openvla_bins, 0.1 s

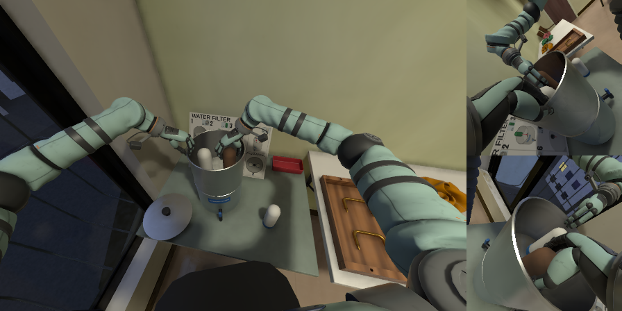R -15 -2 594, 0 68 73, -98 13 -12, 49, tips 13 8 104, 19 70 105, 4 70 106. L -164 -10 554, 13 66 74, -98 21 -2, 0, tips 13 -35 104, 18 -44 105, 3 -44 105. Base. Camera 727, 1 -68 -73

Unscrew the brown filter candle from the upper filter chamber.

128 128 128 128 102 100 149 128 128 128 128 128 128 128 128 128 128 128 128 128 128 128 0 128 128 128 128 128 128 128 128 128 128 128 128
